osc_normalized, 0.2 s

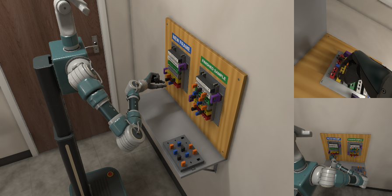R 504 -46 1103, 95 -19 -25, 18 98 -4, 10, tips 15 29 124, 15 65 125, 6 44 72, -10 41 66, -22 39 59. Base. Camera 10 -1183 1974, 26 74 -62, 94 -35 -3

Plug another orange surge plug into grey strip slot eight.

[-0.011, -0.141, -0.054, 0.003, 0.222, -0.077, 0.79, 0.000, 0.000, 0.000, 0.000, 0.000, 0.000, 0.000, 0.000, 0.007, 0.000, 0.000, 0.000, 0.000, 0.000, 0.000, 0.000, 0.000, 0.000]
